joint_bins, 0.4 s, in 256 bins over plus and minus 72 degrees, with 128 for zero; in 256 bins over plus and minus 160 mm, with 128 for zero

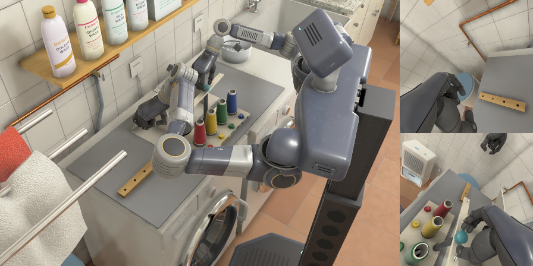R joints 63 82 -74 83 109 -83 -52, 489 -260 231, -1 0 -100, 30 95 0, 32, tips 15 23 124, 23 70 125, 6 70 125, -10 40 66, -21 40 59. L joints 24 104 -82 91 67 -102 94, 537 109 300, 0 0 -100, -85 -53 0, 18, tips 17 -24 107, 17 -70 108, 6 -43 74, -10 -40 66, -21 -39 60. Torso joints 636. Base. Camera 7 955 1229, 28 -66 -70, -92 -39 0

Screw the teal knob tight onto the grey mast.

98 139 118 87 144 84 45 85 128 128 128 128 128 128 128 128 128 128 128 128 128 127 129 128 128 128 129 128 128 129 48 128 128 128 128 128 128 128 128 128 128 128 128 128 128 128 131 128 128 128
